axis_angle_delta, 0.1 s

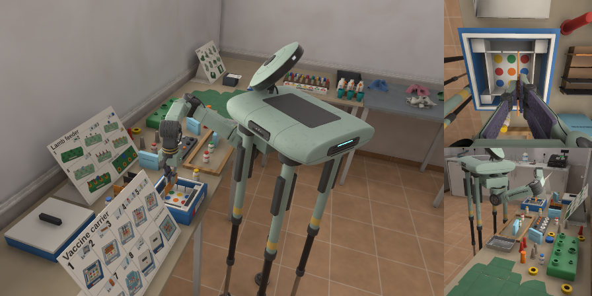R 227 425 121, 0 0 -100, 78 62 0, 2. Base. Camera -730 871 949, 68 -50 -53, -55 -83 7

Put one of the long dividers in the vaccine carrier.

position: 0.0 0.0 -1.2; rotation: 0.12 -0.48 0.87 0.1; gripper: 0.0
base: 0.0 0.0 0.0
